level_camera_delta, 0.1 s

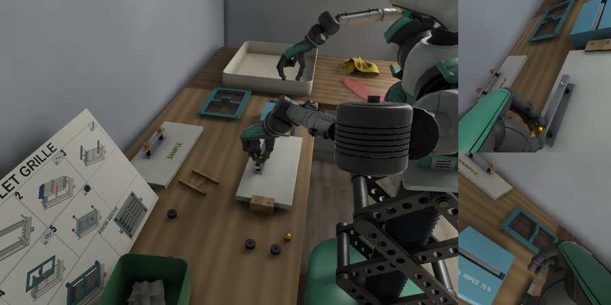R 232 484 1184, 0 100 1, -97 0 25, 34, tips 14 23 124, 24 71 126, 7 72 126, -10 40 66, -21 39 60. L 89 561 778, 0 100 -1, 63 -1 -78, 9, tips 15 -33 124, 25 -56 126, 7 -57 125, -10 -42 57, -22 -41 51. Camera 638, 0 57 82, 100 0 0

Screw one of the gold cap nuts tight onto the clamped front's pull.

R500499500500500500501t500500500i500500500m500500500r500500500l500500500 L501500500501535499491t502484495i497512495m499508496r500500500l500500500
